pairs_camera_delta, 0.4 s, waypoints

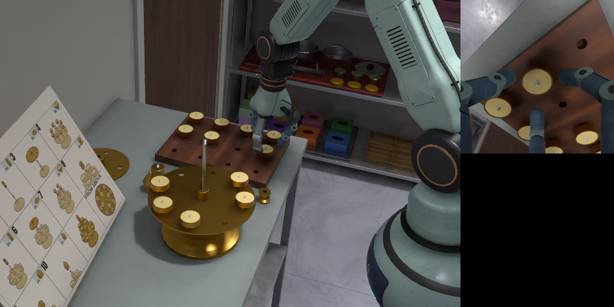R 87 -30 1524, -6 82 57, -100 -3 -7, 55, tips 0 -35 146, 31 18 146, -31 18 146. Base. Camera 901, 6 -82 -57

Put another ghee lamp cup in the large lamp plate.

position x=+0 y=+16 z=+10 grip=-14 thumb thumb_x=+0 thumb_y=+7 thumb_z=+0 index index_x=-7 index_y=-5 index_z=+0 middle middle_x=+6 middle_y=-3 middle_z=+0
